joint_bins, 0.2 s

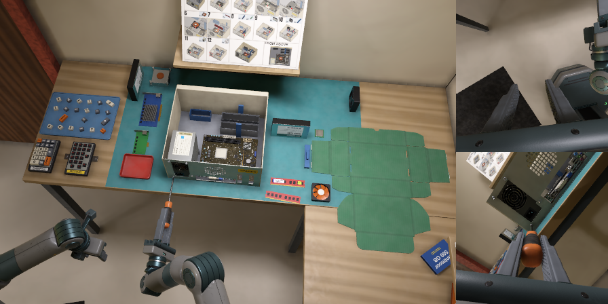R joints 112 -21 -139 101 -149 97 30, 698 121 871, 100 -3 1, 0 -47 -88, 29. L joints 112 57 -85 114 -69 106 -126, 499 318 962, 0 0 -100, -12 -99 0, 50. Torso joints 505. Base. Camera 206 -177 2401, 45 6 -89, 11 -99 -1

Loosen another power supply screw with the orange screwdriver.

128 127 126 129 124 129 48 40 128 128 128 128 128 128 128 100 128 128 128 128
